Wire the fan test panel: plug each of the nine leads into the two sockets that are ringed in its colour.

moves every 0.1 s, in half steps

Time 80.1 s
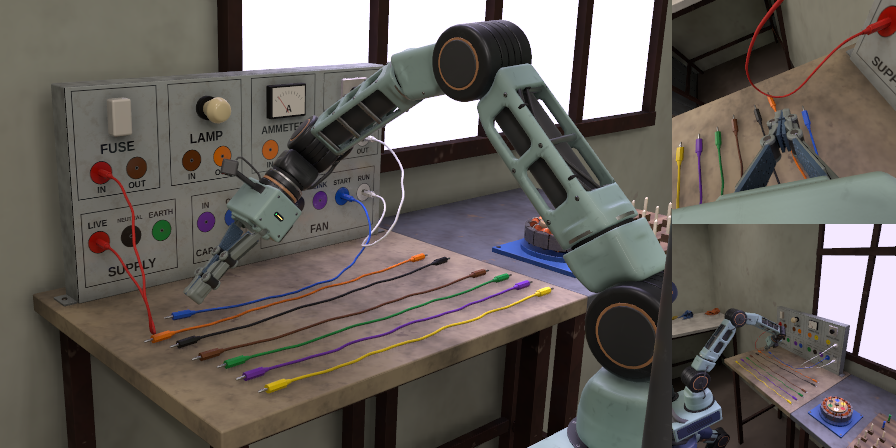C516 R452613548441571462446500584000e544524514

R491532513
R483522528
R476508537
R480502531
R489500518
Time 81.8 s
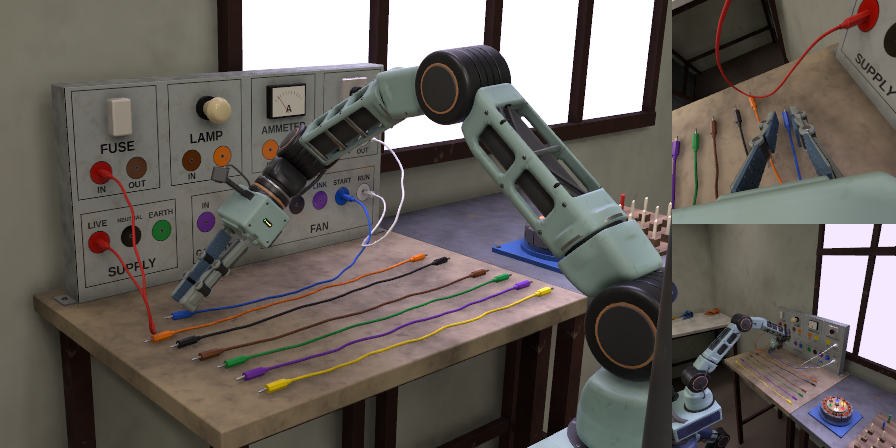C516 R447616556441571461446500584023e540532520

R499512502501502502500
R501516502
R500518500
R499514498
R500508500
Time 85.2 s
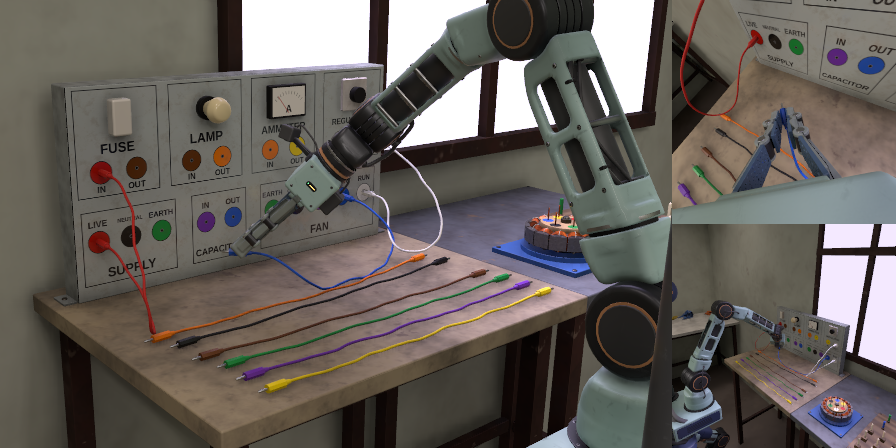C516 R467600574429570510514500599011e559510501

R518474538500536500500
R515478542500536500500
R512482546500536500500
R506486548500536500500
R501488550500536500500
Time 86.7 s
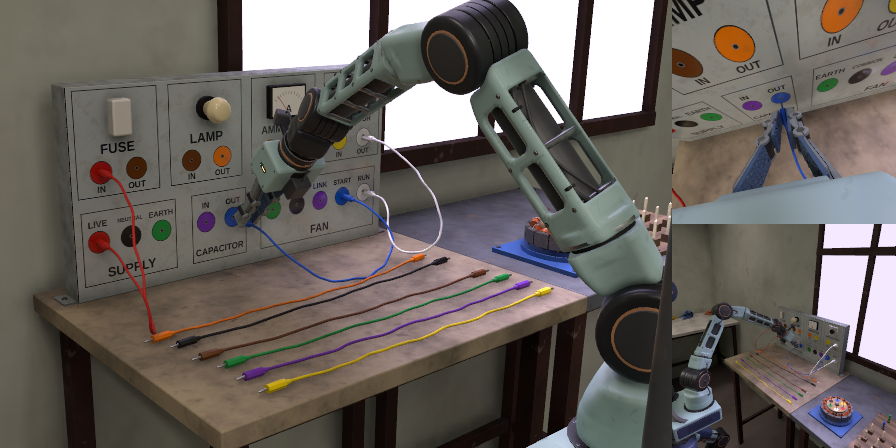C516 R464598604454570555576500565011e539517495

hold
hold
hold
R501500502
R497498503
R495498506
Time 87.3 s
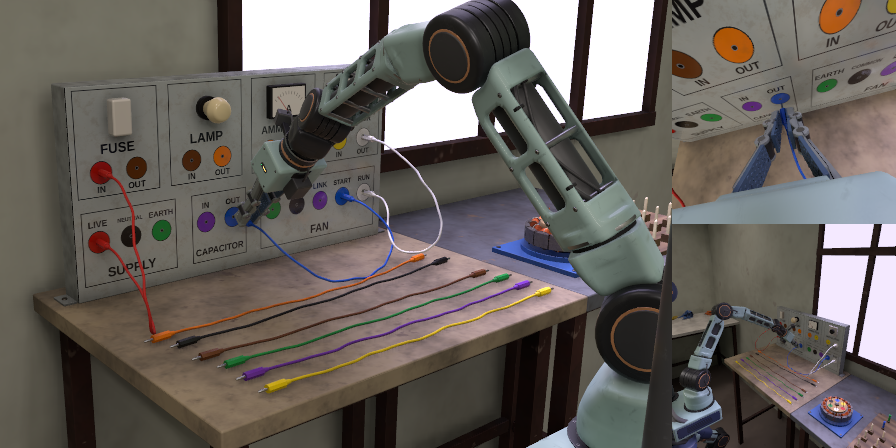C516 R464598604453570555576500565011e539517495

R494498506
R494500508
R494500508
R494500508
R492498509
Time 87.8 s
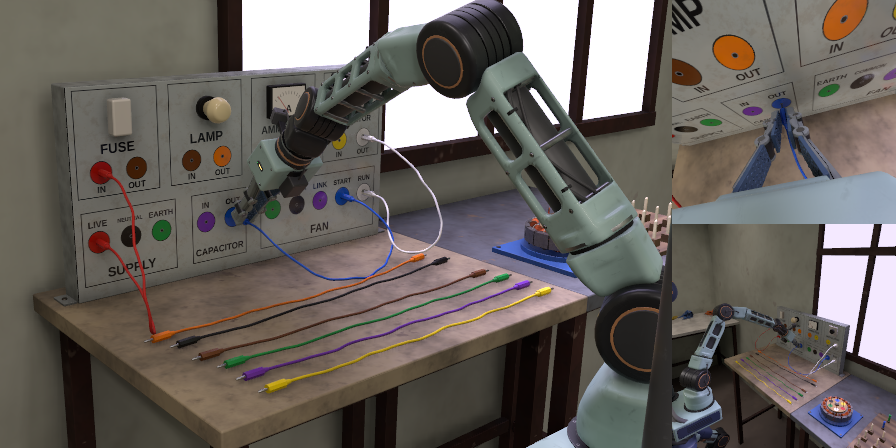C516 R463598606453570555576500565011e538519496

R492500509
R490500509
R491500511
R491500511
R490500514
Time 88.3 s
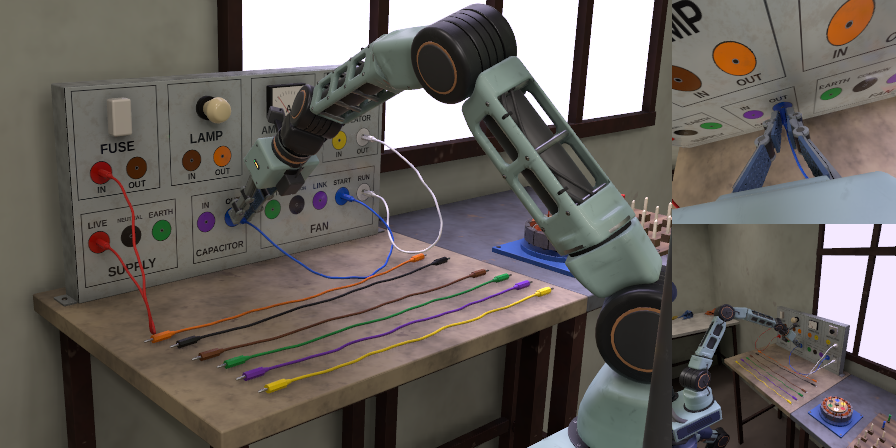C516 R462598607454570554576500565011e536521498

R486500517
R485500519
R486500517e487512504
R487500519
hold
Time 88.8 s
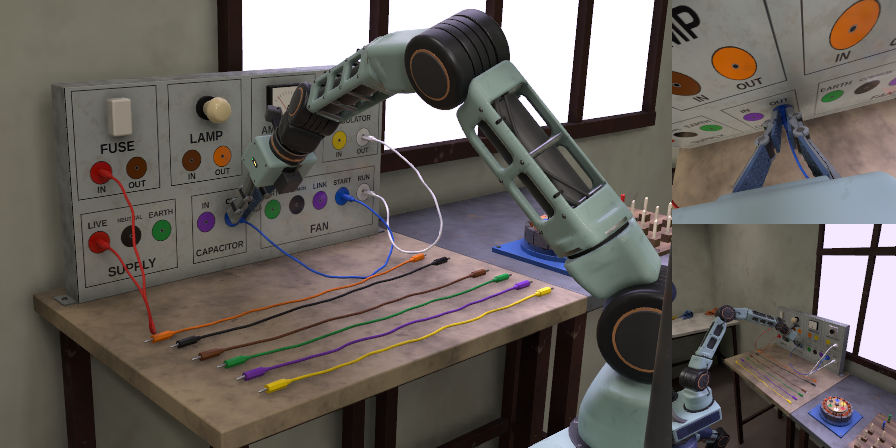C516 R461598608454571553576500565011e534522498

hold
R494500508
R502500499
R503500497
hold
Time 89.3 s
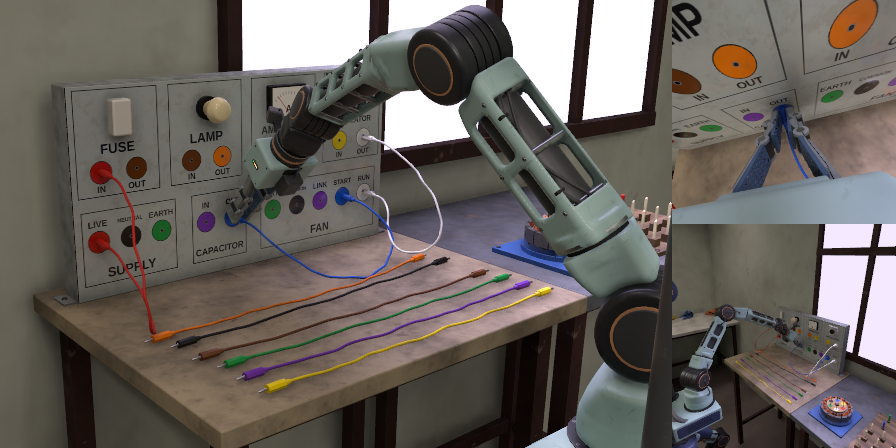C516 R461598608453570554576500565011e536521498

hold
R502500499500502500513
hold
hold
hold
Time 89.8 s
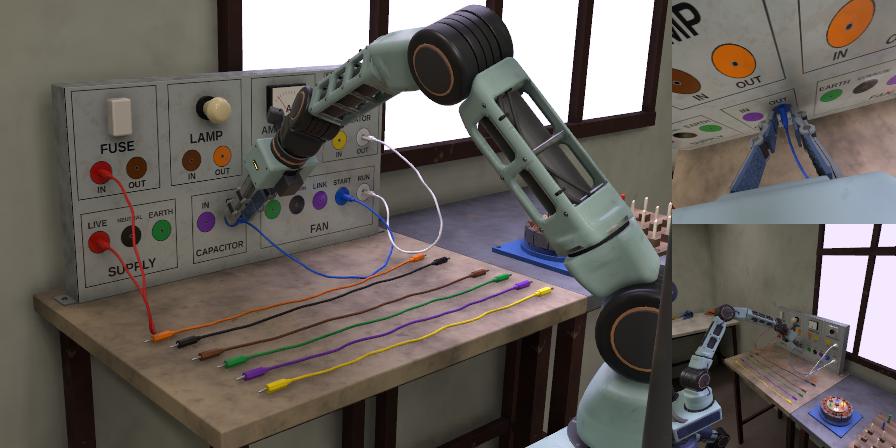C516 R461598608453569555576500565024e536521497

R501500498
R503496495
R506490492
R514480485
R522472475500496500500
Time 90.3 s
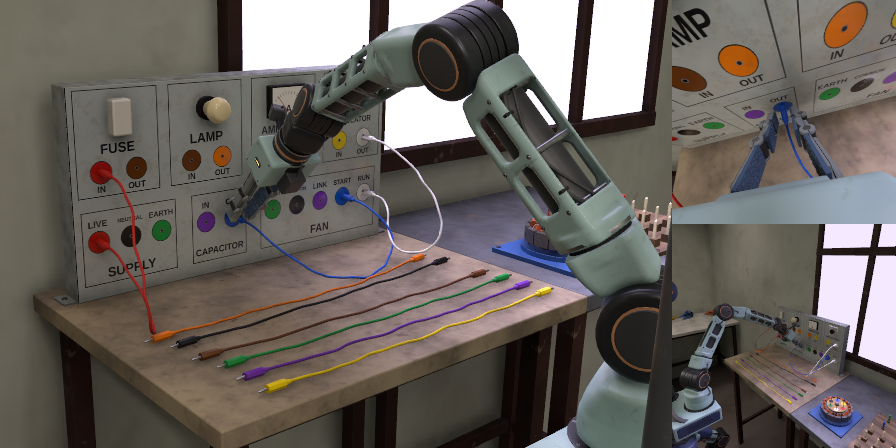C516 R463596606453569555576500564024e537519495

R521474458500484500500
R515482445499472498500
R511490440499466498500
R510494436498464501500
R509494439498464501500
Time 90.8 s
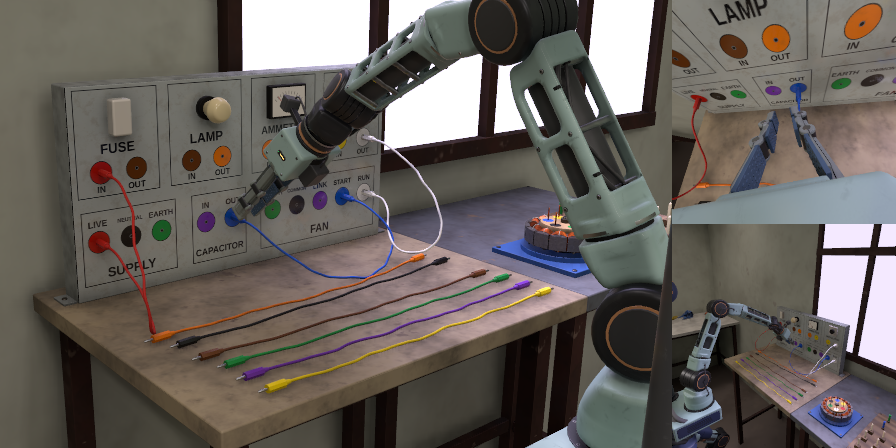C516 R467591592442569542559500581024e553509494

R507494439500462500500
R505496440499462498500
R507500441498462499500
R505500442498462501500
R506502444500462500500
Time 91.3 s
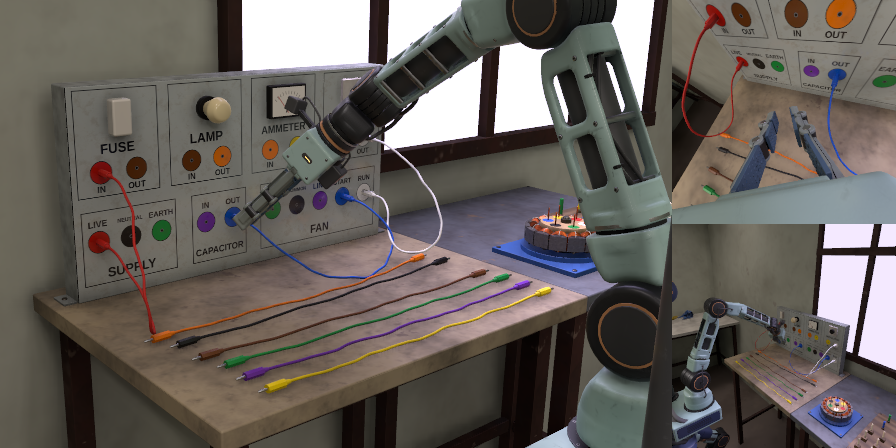C516 R468590575431570519527500596024e563506495

R504502444500464500500
R502506445499464498500
R498510446499464498500e492506507
R496512447498462499500
R495516449498462501500
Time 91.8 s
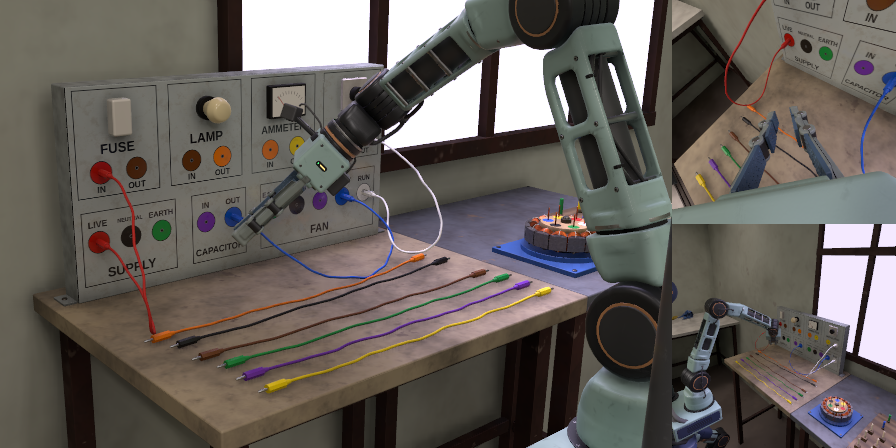C516 R468592560429570495493500600024e563507496

R494518454500464500500
R491522457500464500500
R490520461500462500500
R491524463500462500500
R486526460500464500500
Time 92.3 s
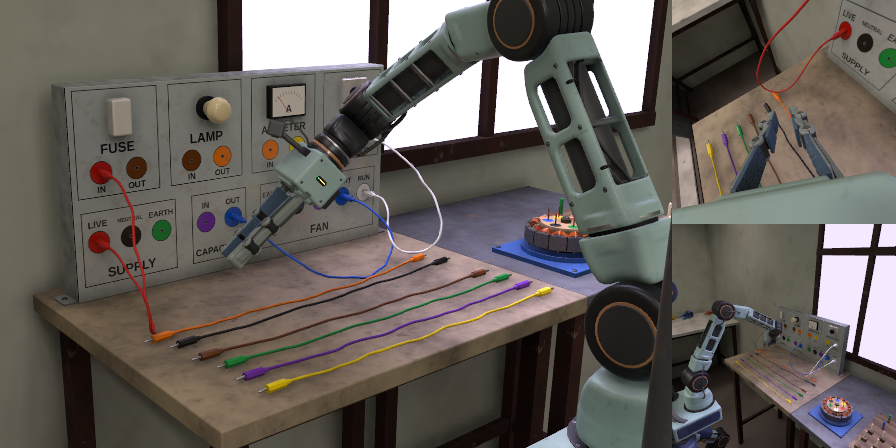C516 R467597550434570474463500593024e558511503

R482528462500464500500
R481526466500464500500
R481526472500468500500
R480524477500474500500
R485516484500484500500
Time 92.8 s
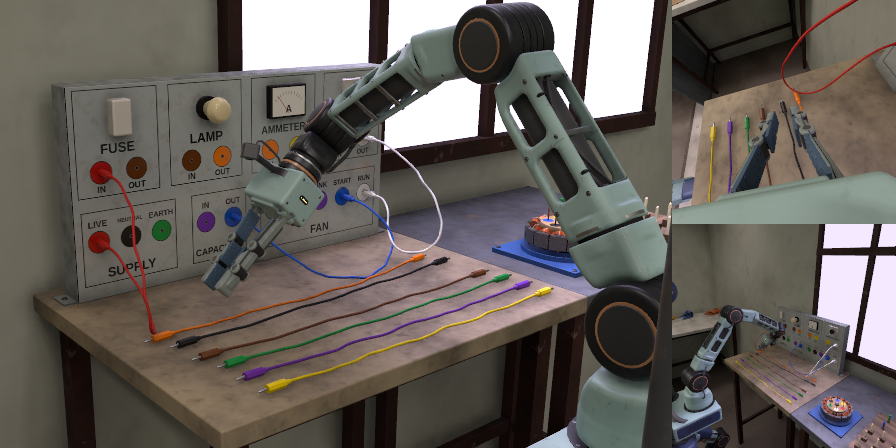C516 R461605540447571453433500575024e549519511

R491508492
R497504497
hold
hold
hold
hold
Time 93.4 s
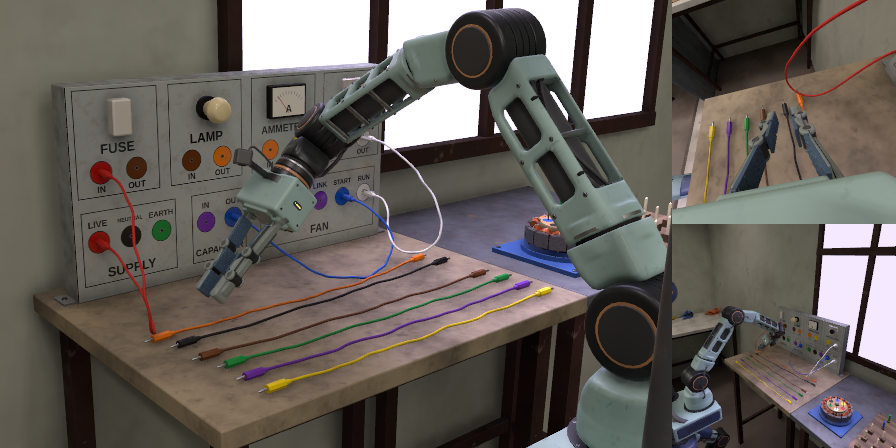C516 R460606539448571452431500573024e548520512

R500516500
R498536499
R488556489
R478562477499498498500e470522505
R470546471
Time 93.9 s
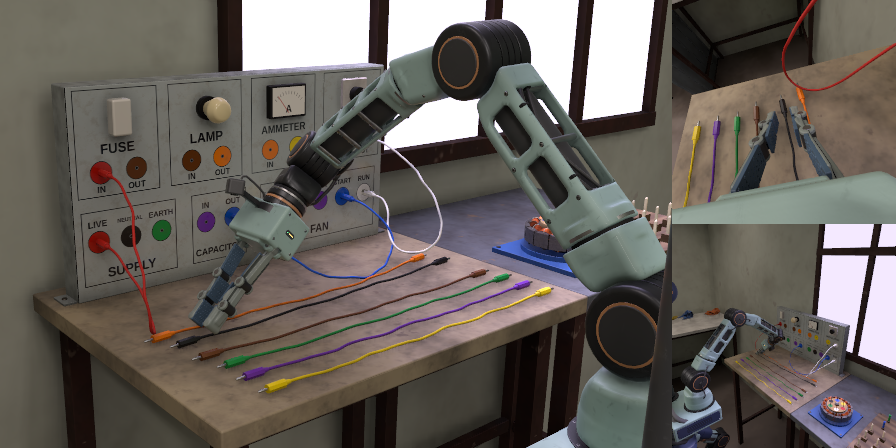C516 R458617536449571451431501572024e544523513

R471526473
R482512481
R490506488
R496504495
hold
hold
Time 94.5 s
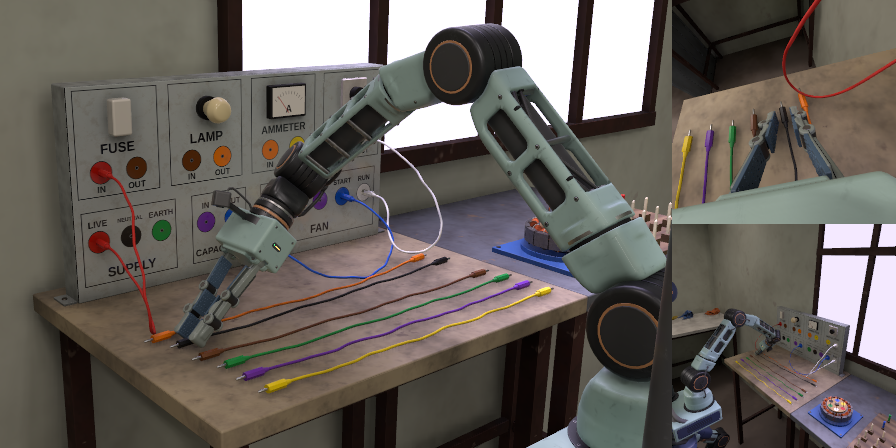C516 R453620532449571451431500572024e541525513

R499504496500500500476
hold
hold
R499504498
hold
hold
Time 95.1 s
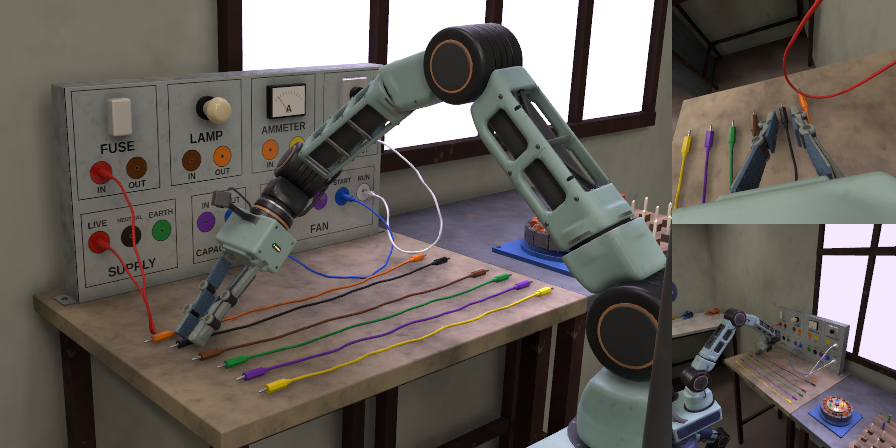C516 R453620532449571452431500572022e542524512

hold
hold
hold
hold
hold
hold
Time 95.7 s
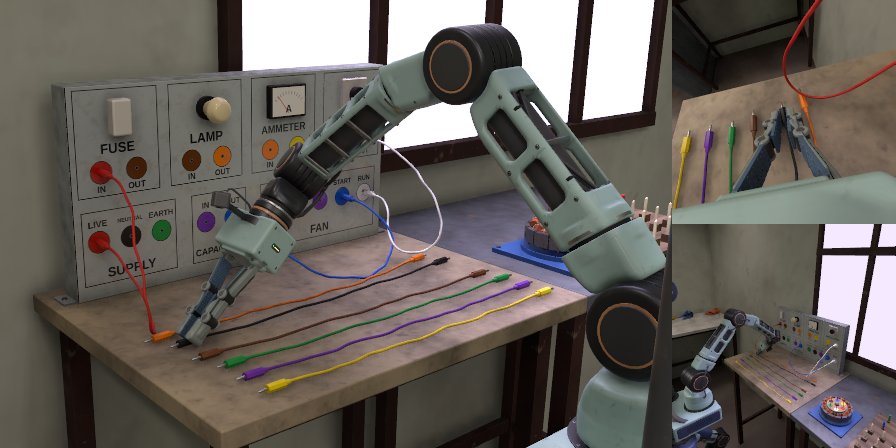C516 R453620532449571452431500572011e541524512

R505500503
R509496508
R520488519
R530480529
R542474542500502500500
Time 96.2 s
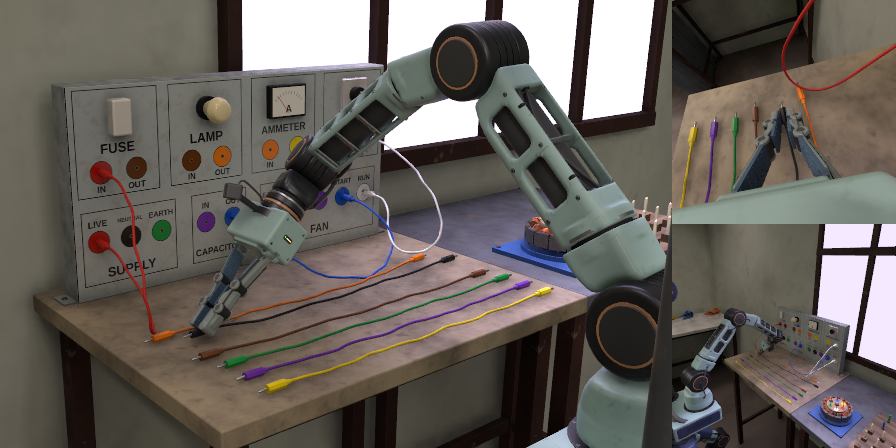C516 R458617537449571452431500573011e544524513

R549468550500508500500
R540466542498520501500
R524468530498530501500
R512470526500534500500
R508468525499536498500
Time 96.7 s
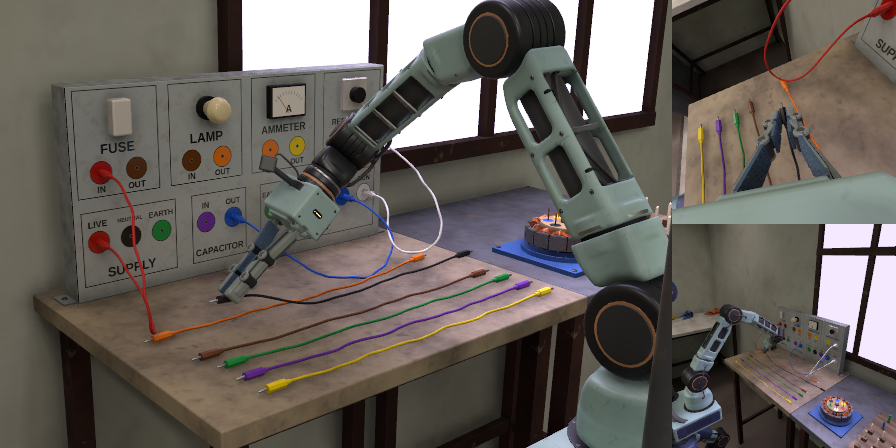C516 R466609547438570465450500587011e553516510

R503466522499536498500
R498466521502536499500
R494466521502536499500
R489466518500536500500
R482466518500536500500
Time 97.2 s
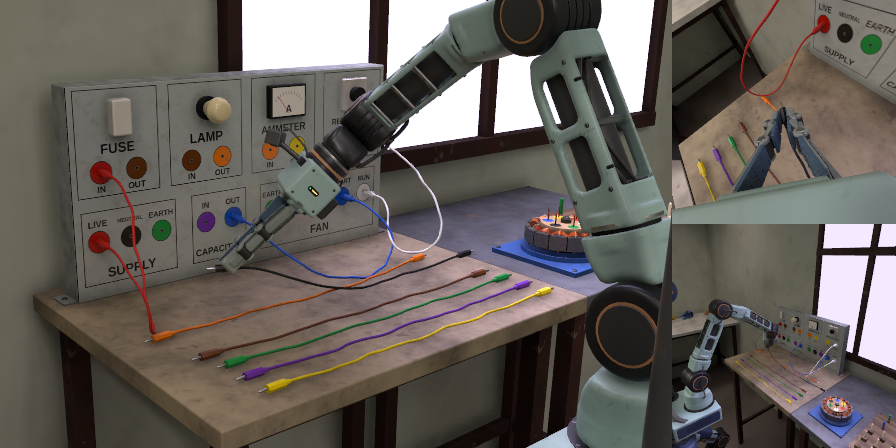C516 R464599552430571488483500599011e560509500

R479466519500536500500
R474468516500536500500
R469470514500536500500
R466472512500536500500
R464476513500536500500
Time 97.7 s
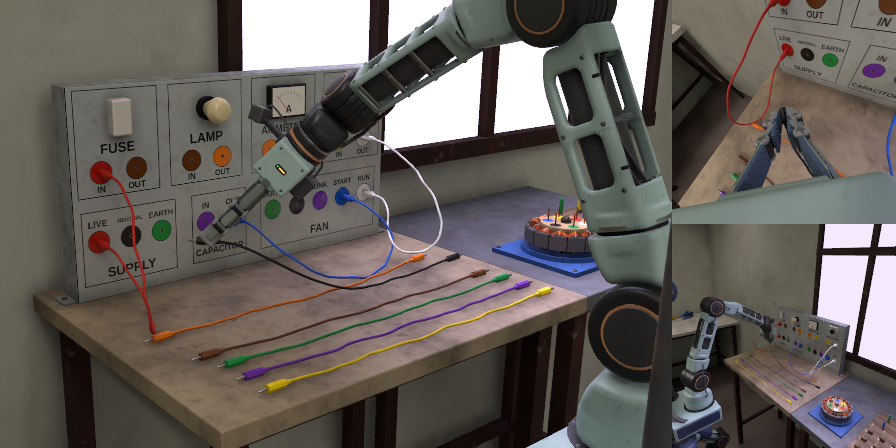C516 R456591557430571511517501599011e561506491

R464480513500536500500
R462484512500536500500e474502468
R460488514500536500500e462508465
R458492513500536500500
R458496515501538502500
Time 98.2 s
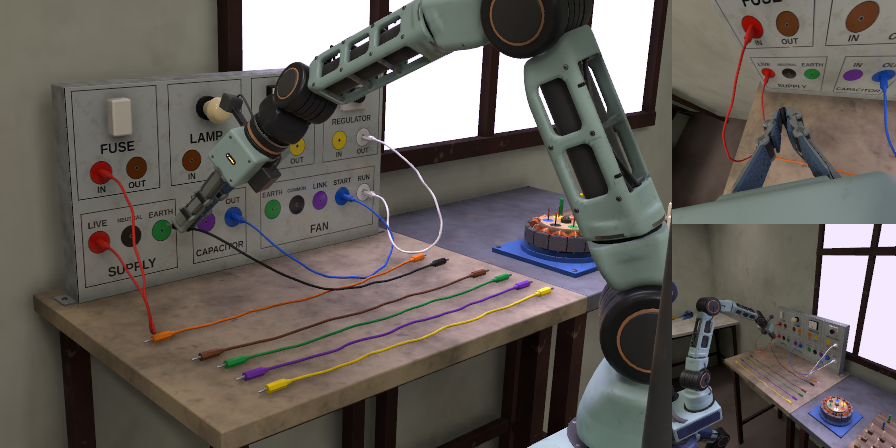C516 R446587560438571534548501588011e553507483

R457502515501538502500
R453510518500538500500
R451516523502536499500
R450528528502532501500
R455538530501528502500
